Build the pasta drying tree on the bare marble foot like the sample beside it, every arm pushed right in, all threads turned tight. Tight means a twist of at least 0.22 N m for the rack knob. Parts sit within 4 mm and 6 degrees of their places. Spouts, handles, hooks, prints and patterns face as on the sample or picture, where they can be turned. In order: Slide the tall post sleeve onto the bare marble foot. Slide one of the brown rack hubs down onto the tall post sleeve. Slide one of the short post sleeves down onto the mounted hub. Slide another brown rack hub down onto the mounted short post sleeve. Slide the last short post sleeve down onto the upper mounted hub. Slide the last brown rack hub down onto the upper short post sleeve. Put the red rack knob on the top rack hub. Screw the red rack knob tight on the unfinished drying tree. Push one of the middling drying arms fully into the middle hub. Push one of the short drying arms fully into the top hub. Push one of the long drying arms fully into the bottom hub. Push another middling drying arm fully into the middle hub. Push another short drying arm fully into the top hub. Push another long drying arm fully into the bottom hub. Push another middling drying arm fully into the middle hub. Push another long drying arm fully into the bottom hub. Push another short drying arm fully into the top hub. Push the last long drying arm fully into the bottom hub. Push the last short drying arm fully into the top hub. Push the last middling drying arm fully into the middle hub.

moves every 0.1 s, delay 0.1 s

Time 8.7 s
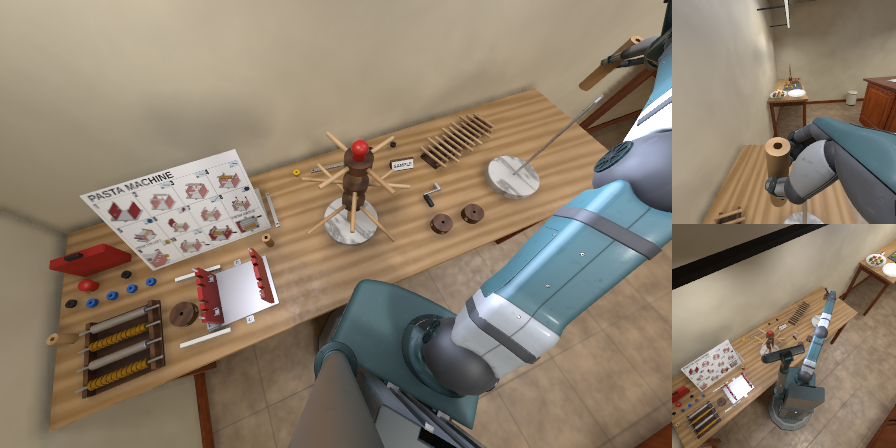C565 R673584400493570571600501510022t515526624i524562625m506564625e591556291

R510495497500501499500
hold
hold
hold
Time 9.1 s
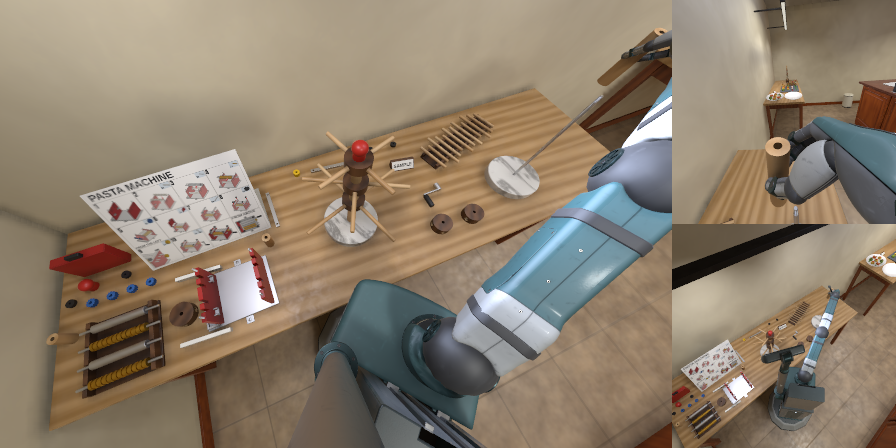C565 R679581399494571570600500508022t515526624i524562625m506564625e594560292

hold
R501500497498500500500
R501500493496499501500
R502502490494499501500
R502503488494499501500
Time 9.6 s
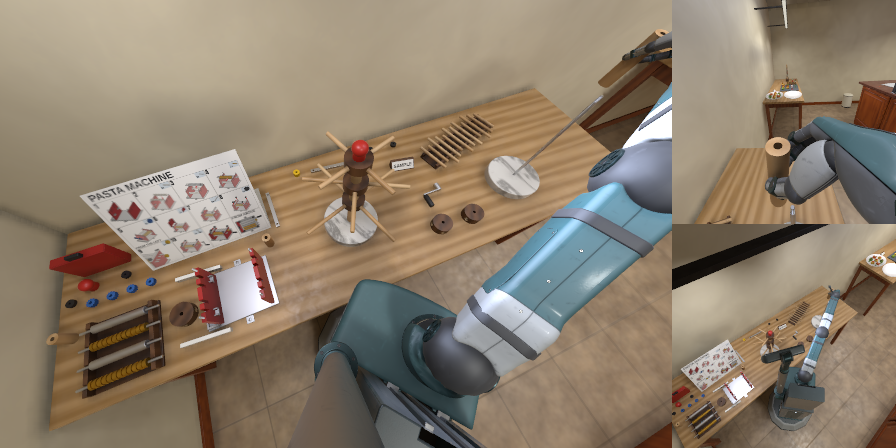C565 R679582397494573568600501509022t515526624i524562625m506564625e595560292

R502505491495499501500
R501505496
R500504499
hold
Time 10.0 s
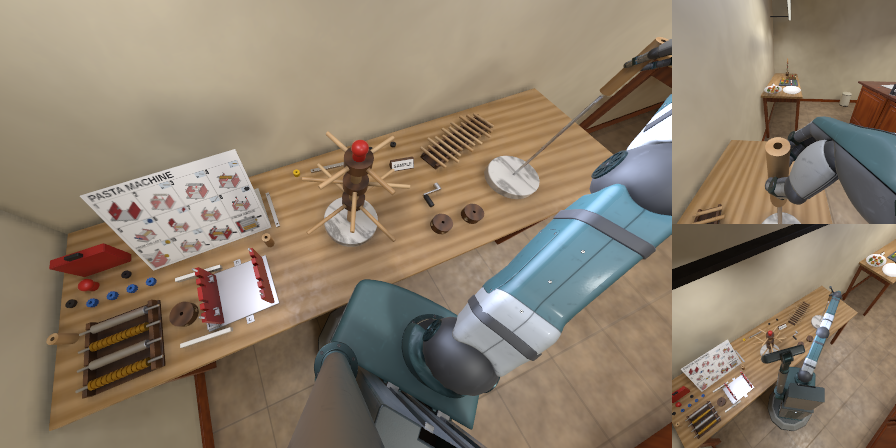C565 R680584394492577563599503510022t515526624i524562625m506564625e596560291

hold
hold
hold
R500501500
hold
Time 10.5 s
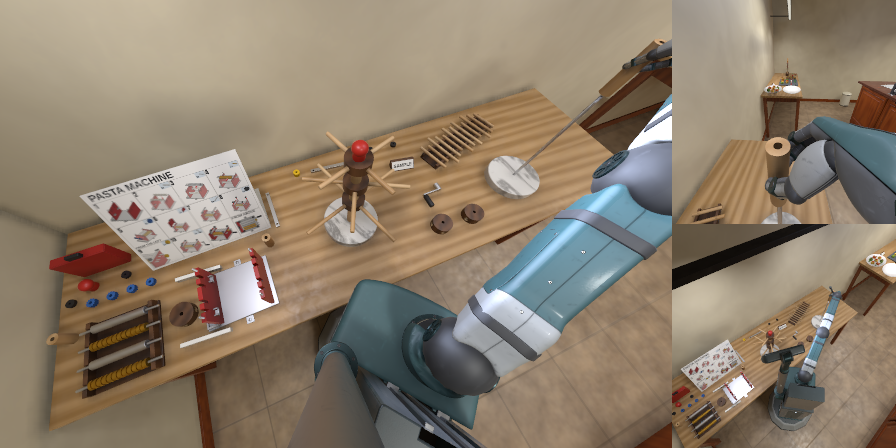C565 R680584393492577563599503510022t515526624i524562625m506564625e595560291

R500502500
R500502500
R500503500
R500504500
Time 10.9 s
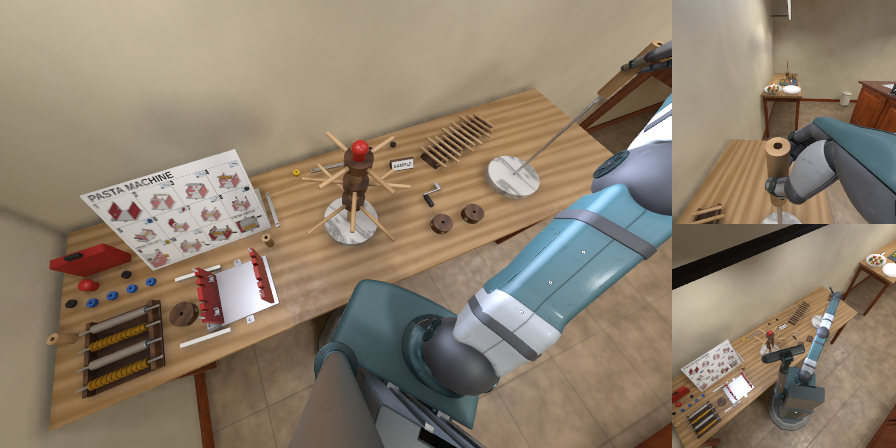C565 R680585393492577563599502510022t515526624i524562625m506564625e595560291

R500504500
R500505500
R500505500
hold
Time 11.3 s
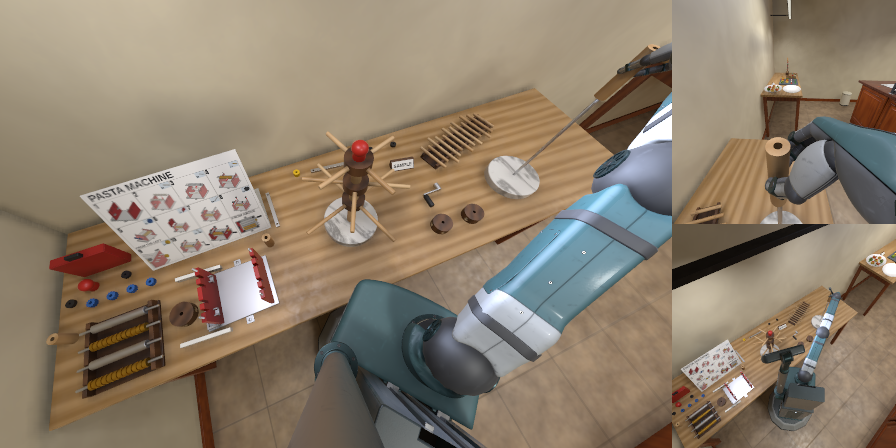C565 R680587394492577563599503510022t515526624i524562625m506564625e595560291

hold
R500500499
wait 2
R500503500
R500505500
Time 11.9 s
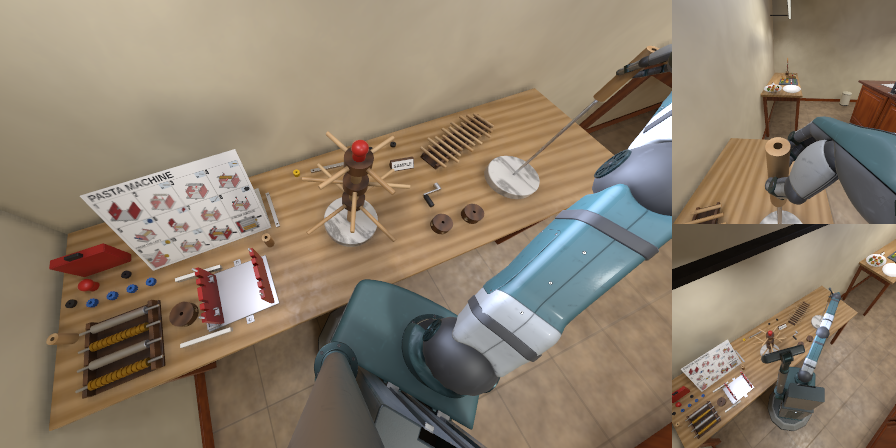C565 R680588393492577563599502510022t515526624i524562625m506564625e595559291

R500508500
R500512500
R500523500
R500534500
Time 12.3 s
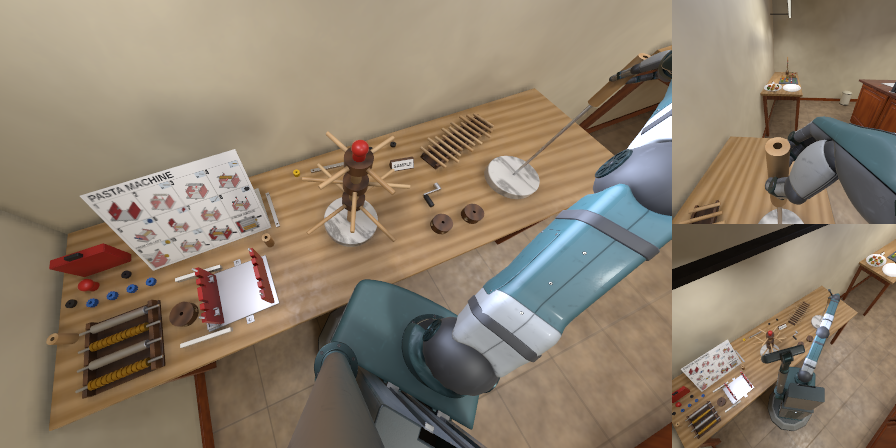C565 R680593394492577563599502510022t515526624i524562625m506564625e595559291

R500542500
R500545500
R500546500
R500547500
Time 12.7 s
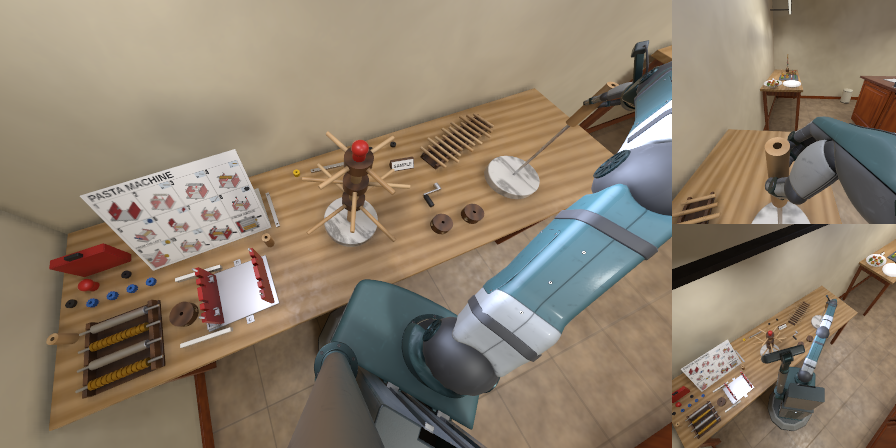C565 R680611394492577563599502510022t515526624i524562625m506564625e595560291

R501547500
R501547500
R500547500
R500547500
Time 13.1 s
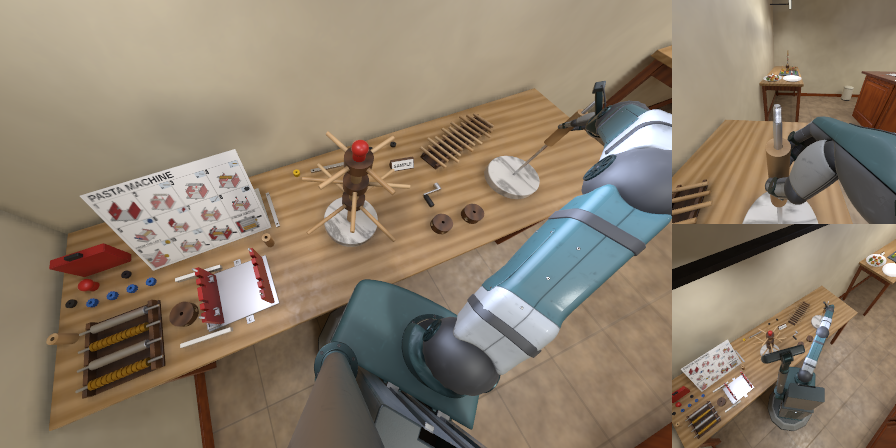C565 R680632394492577563599502510022t515526624i524562625m506563625e598565294

R501546500
R501546499
R500546499
R500545500
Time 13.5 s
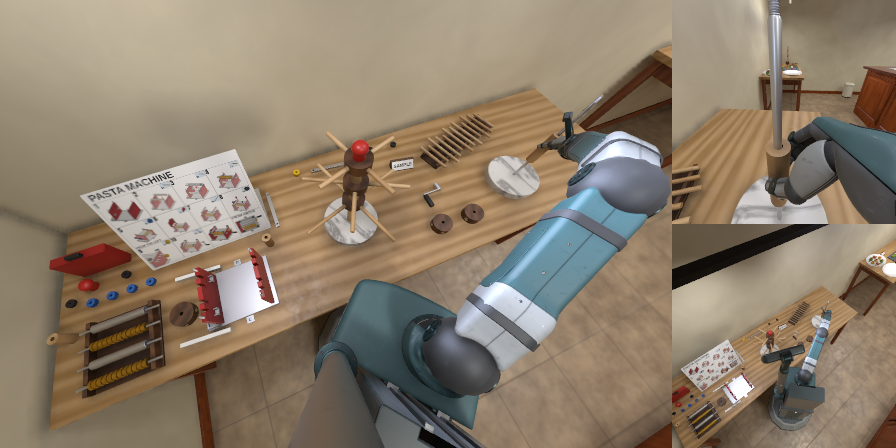C565 R680653393492577563599502510022t515526624i524562625m506563625e601573297

R500538500
R500530500
R501521500
R501514499
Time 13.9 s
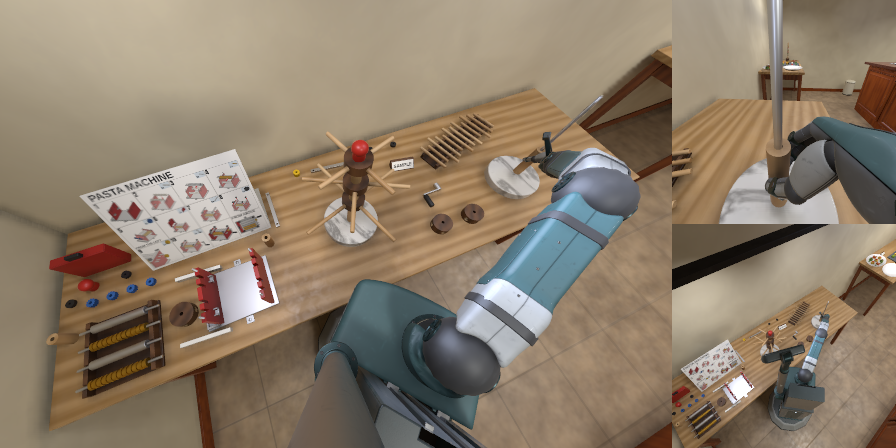C565 R680669394492577563599503510022t515526624i524562625m506563625e604582300

R500508499
R500504500t501508499i499497499m500496499
Rt500503500i500499500m500499500
Rt500499500i500501500m500501500
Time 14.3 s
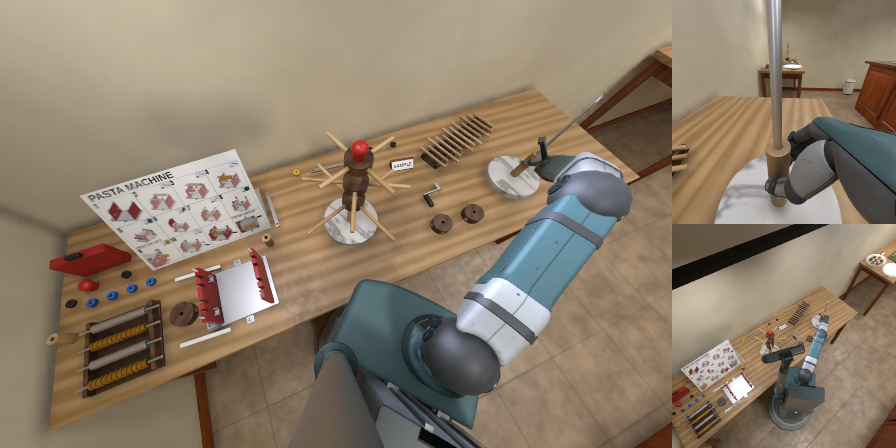C565 R680672393492577563599502510023t515525624i524562625m506564625e605585301

Rt500497500i500503500m500503500
Rt500495500i500505500m500505500
R500500500t500491500i500514500m500511500
Rt500494500i500511500m500509500
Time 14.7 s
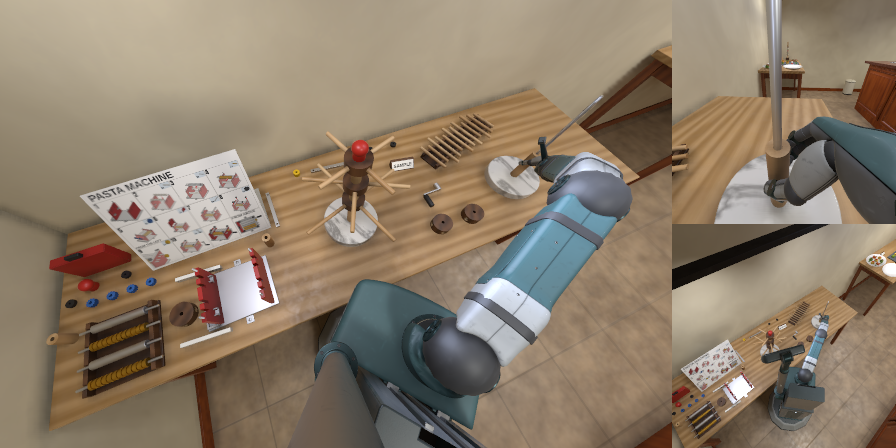C565 R680672393492577563599502510030t515522625i524565626m506567625e605585301

Rt500498500
hold
hold
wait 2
R501495495
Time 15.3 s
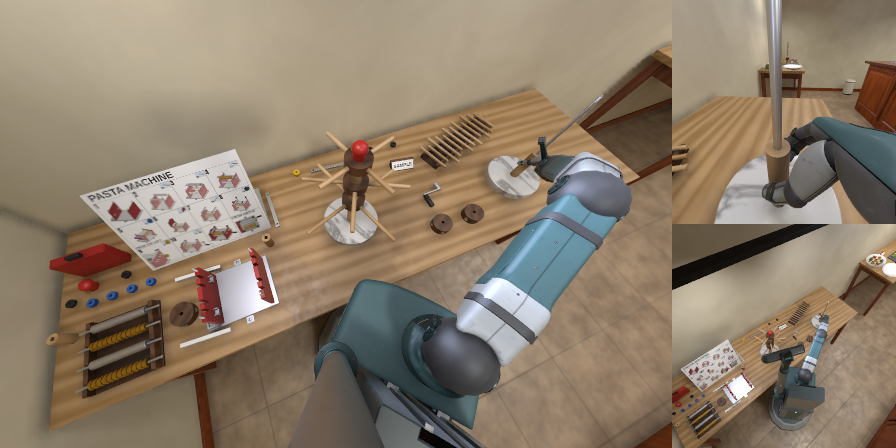C565 R680672393492577563599502510043t515518625i524575625m506575625e605585301

R501491488500501500500
R496494475501503500500
R490502465502504500500t500495500i500505500m500505500
R478509462502503499500t500483500i500517500m500517500
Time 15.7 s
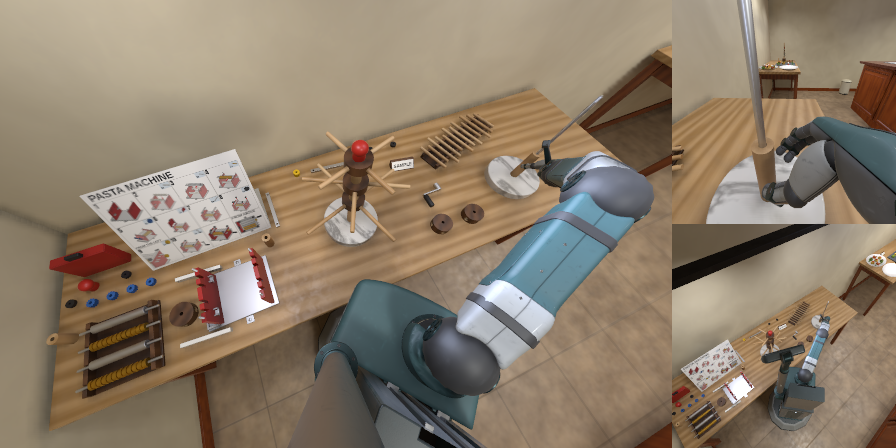C565 R678670383494576565600502506044t515517625i524576625m506576625e604576297

R466514462502501499500t500478500i500521500m500522500
R459513463i500518500m500518500
R457510464501500500500
R457507463
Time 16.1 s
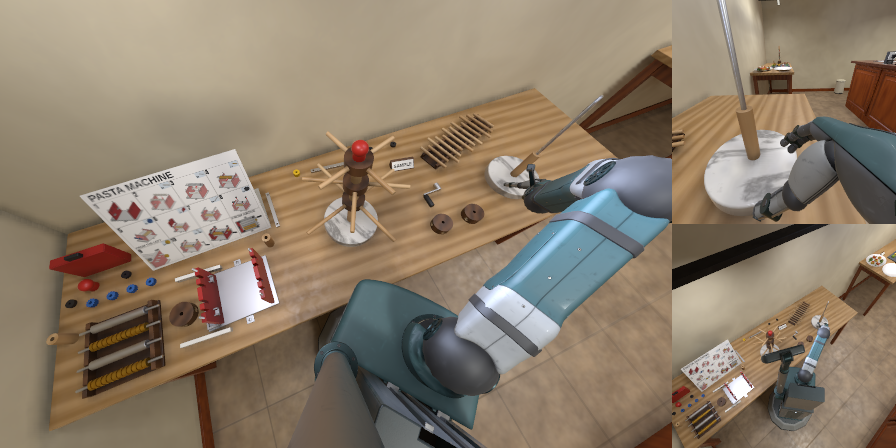C565 R664675369496574567600501505085t515497625i524597626m506597625e601568293

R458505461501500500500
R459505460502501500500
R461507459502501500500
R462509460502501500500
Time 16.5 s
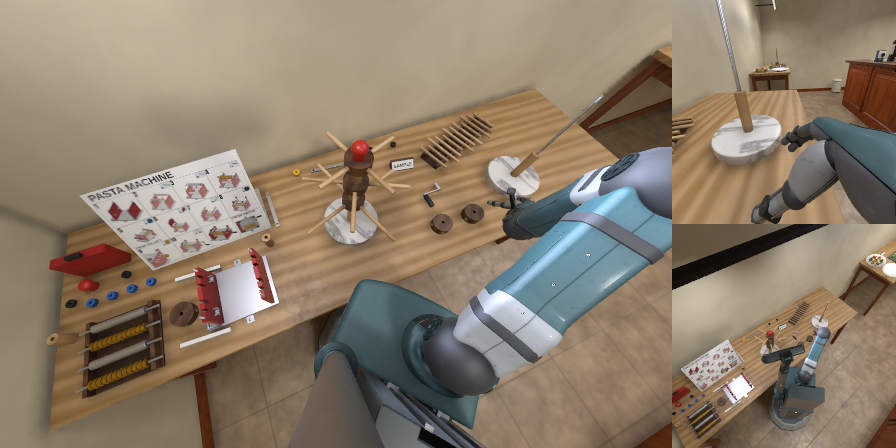C565 R646677351497572569600500504089t515495625i524599626m506598625e597559289

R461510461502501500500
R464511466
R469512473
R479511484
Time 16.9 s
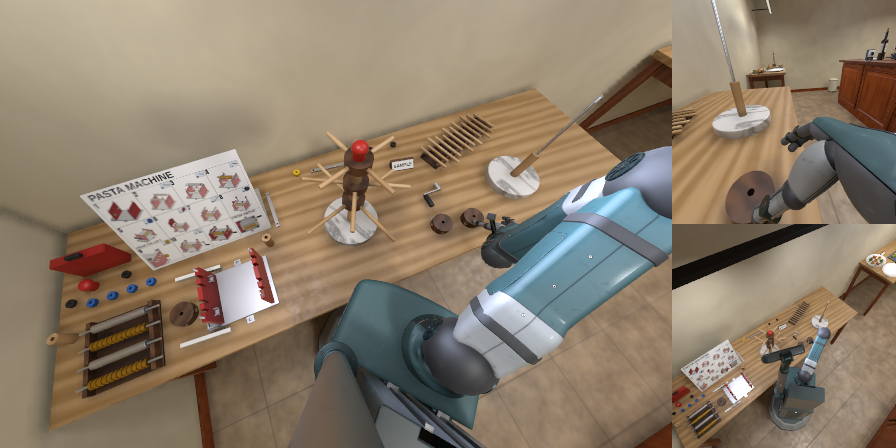C565 R630681335498571570600499503089t515495625i524599626m506598625e596558288

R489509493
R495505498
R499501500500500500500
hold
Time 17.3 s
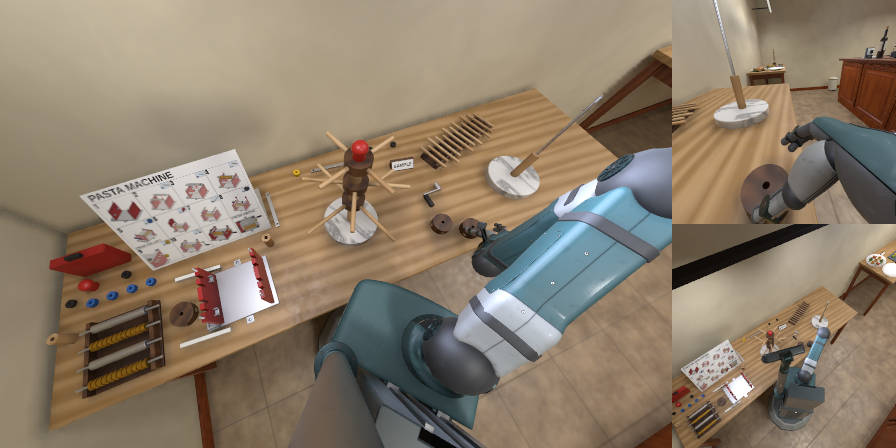C565 R626684331498571570600500503089t515495625i524599626m506598625e597561290

R500500501
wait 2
R500498500
R500493500e500493500
R500485500e501485501
